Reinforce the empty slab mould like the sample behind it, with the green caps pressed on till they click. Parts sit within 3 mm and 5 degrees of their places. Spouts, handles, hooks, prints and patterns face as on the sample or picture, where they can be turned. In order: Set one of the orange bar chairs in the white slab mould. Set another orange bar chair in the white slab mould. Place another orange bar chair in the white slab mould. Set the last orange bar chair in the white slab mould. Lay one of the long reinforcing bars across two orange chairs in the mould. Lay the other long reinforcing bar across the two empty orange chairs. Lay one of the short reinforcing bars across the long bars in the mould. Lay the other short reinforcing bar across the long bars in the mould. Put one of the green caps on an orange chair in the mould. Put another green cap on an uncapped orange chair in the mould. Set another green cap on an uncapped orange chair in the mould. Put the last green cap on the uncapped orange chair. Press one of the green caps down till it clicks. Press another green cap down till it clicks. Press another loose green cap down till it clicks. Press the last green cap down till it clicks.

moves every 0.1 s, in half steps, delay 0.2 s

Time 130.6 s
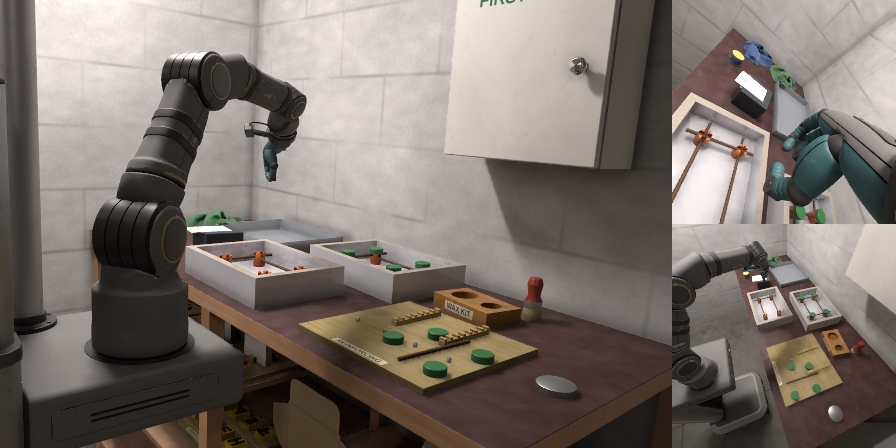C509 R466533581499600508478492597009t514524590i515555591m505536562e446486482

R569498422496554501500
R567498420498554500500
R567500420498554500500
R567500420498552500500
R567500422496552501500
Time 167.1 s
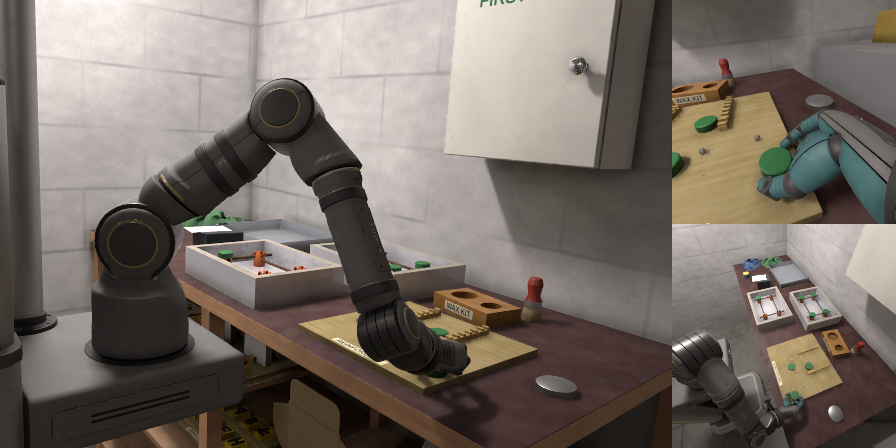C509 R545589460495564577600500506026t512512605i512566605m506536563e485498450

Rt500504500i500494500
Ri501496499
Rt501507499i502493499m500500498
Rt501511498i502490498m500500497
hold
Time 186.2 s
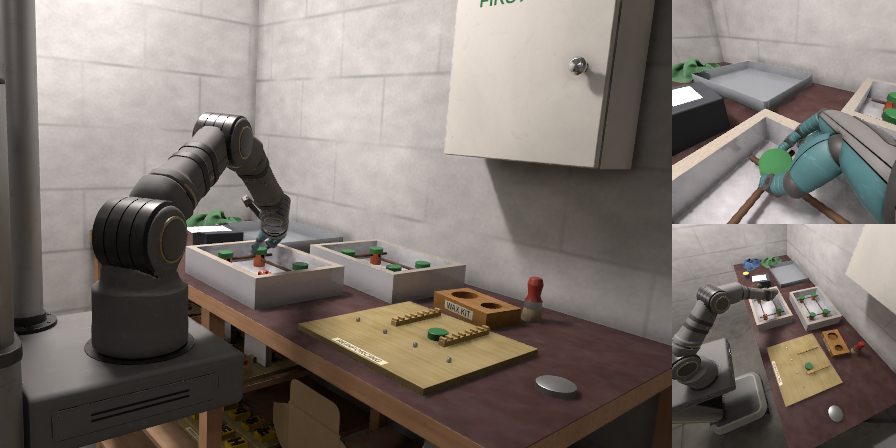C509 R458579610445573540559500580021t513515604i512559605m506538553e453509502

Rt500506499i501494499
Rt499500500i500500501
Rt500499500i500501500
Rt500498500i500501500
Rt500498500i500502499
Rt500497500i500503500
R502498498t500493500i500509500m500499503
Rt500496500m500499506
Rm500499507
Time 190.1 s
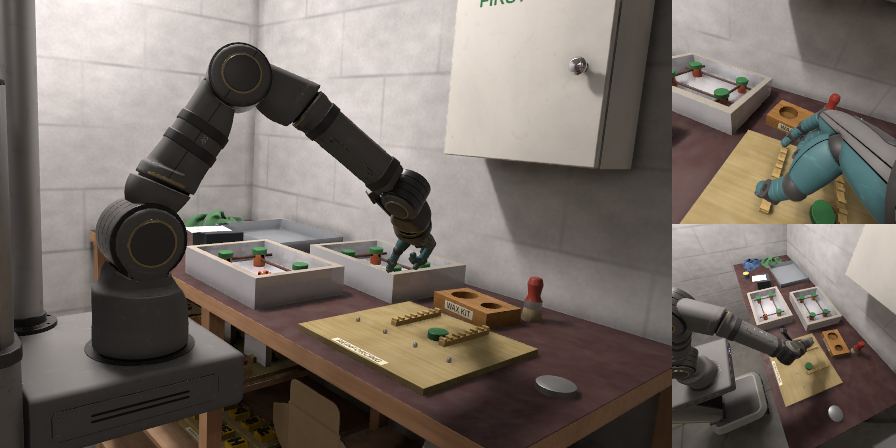C509 R539563514471585544584501554033t513508604i512571605m505536562e466486464

R573562413
R553570437498504498500
R532566464
R515550483
R505530493
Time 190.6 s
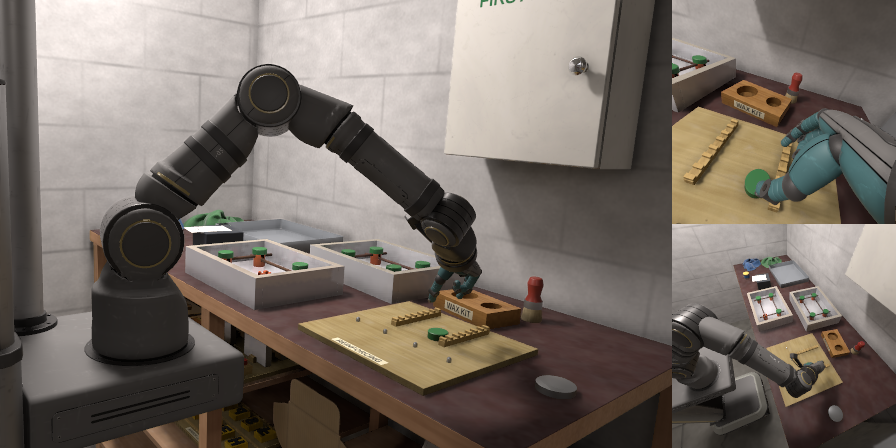C509 R555572495475586544587500549033t513508604i512571605m505536562e478494463

hold
hold
R500500500
hold
hold
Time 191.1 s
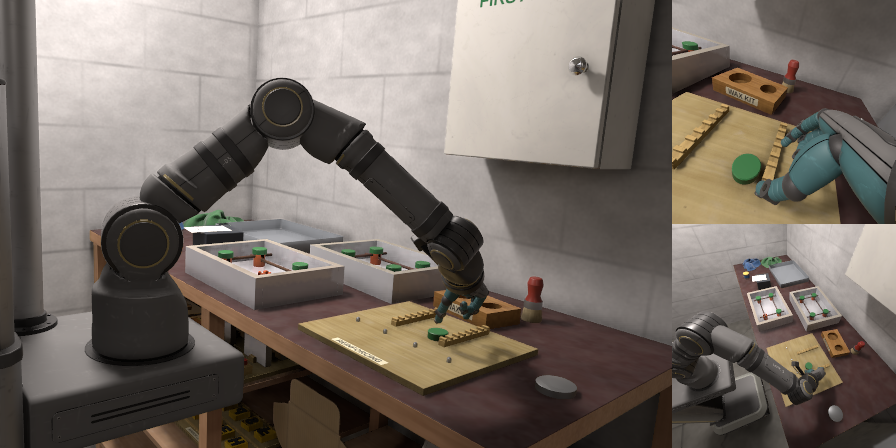C509 R557579493476587544588500548033t513508604i512571605m505536562e482497462

hold
hold
R500500502
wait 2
R491506516
R483516528
R475532541
R475544541
R481550530
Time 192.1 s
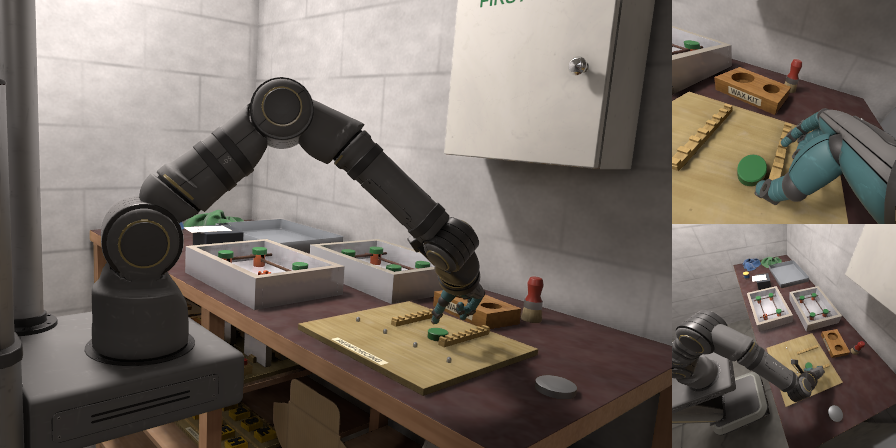C509 R556580495476587544588500548033t513508604i512571605m505536562e481497463

R491544516
R495530505
hold
hold
hold
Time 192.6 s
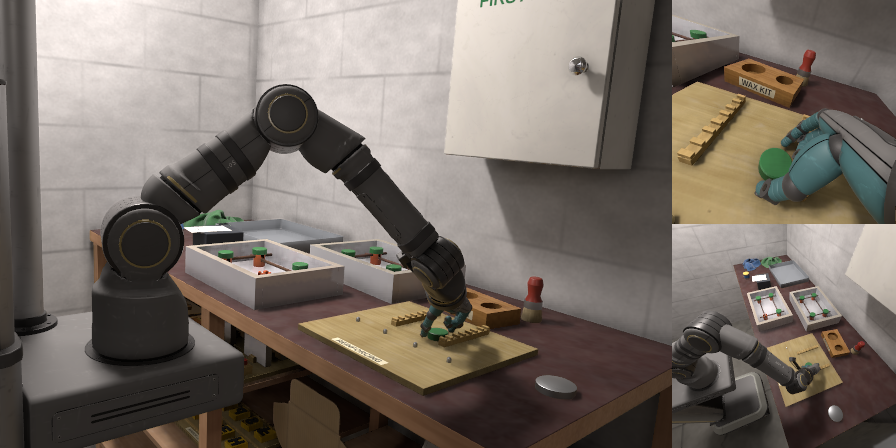C509 R553588500476587544588500548033t513508604i512571605m505536562e482499465

hold
Rt500505500i500495500
hold
Rt500505500i500495500
Rt500504500i500495500
Rt500504500i500495500
Rt500504500i500495500
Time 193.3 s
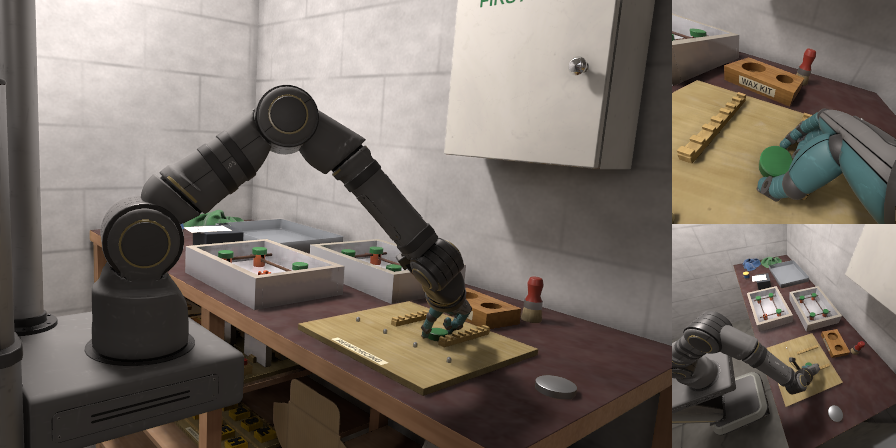C509 R553589500476587544588500548026t513512605i512566605m505536562e483499465

Rt500504500i500494500
Rt500502500i500497500
Rt500506499i501493499m500500499
Rt501511498i502489498m501500497
hold
Rt501512498i501487497m500500497
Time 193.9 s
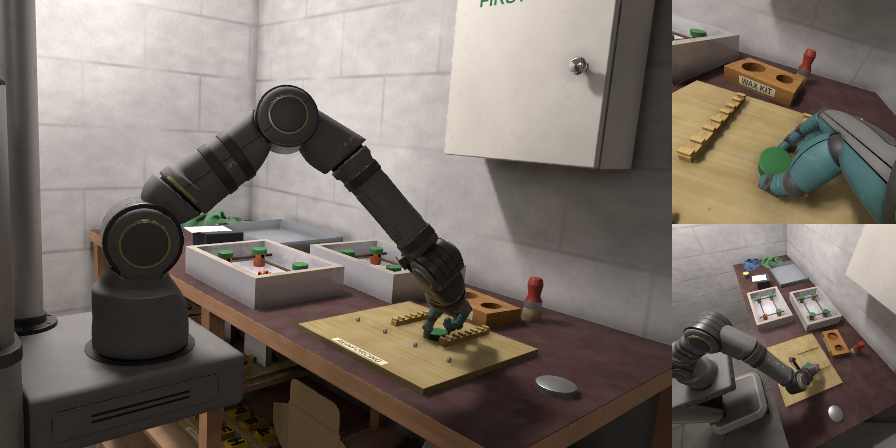C509 R553589500476587544588500548021t513515605i513562606m505536562e483499465

Rm500500497
hold
Rm500500497
hold
R502496500
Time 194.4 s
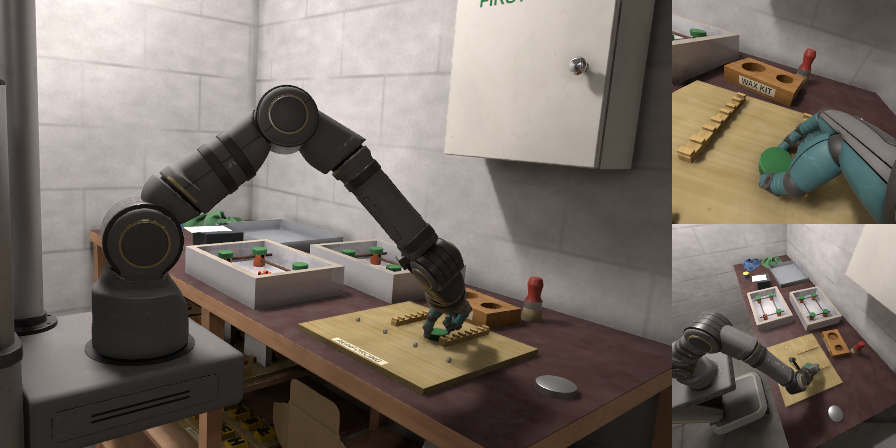C509 R553589500476587544588500548020t513516605i512561605m505536557e483499465

R502480500m500501498
R500458502
R491428508
R481402516500498500500
R454394535500492500500
R431398554500484500500
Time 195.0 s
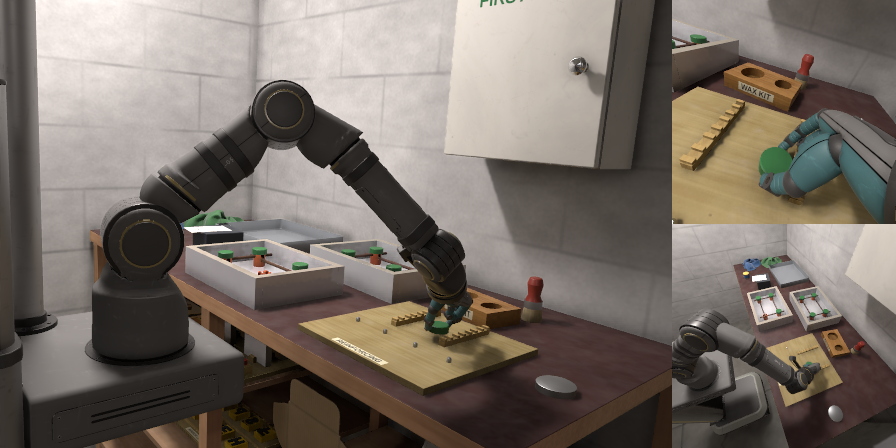C509 R553584500476587544588500548020t513516605i512561605m505537554e480497465

R406420572500476500500
R390444586500472500500
R381466591500470500500
R377482594500468500500
R377492594500468500500
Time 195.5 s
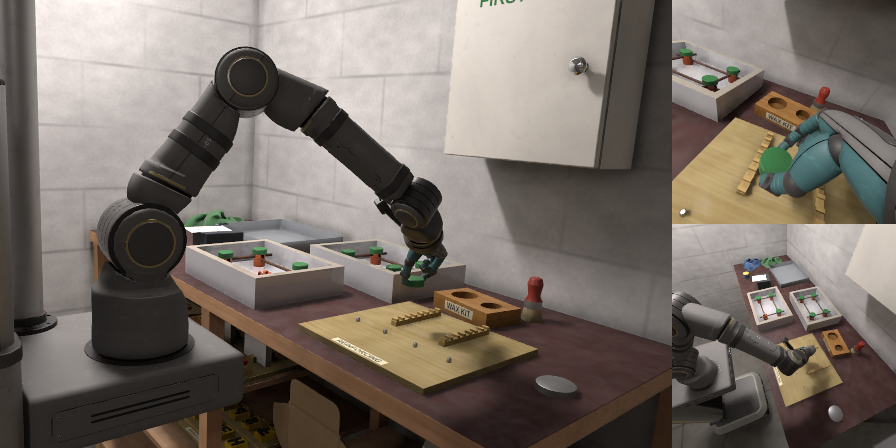C509 R539566510472587541582500557020t513516605i512561605m505537554e466486464

R375498594500468502500
R375500594500468502500
R376500596500468502500
R376500596500468500500
R378502596500468500500
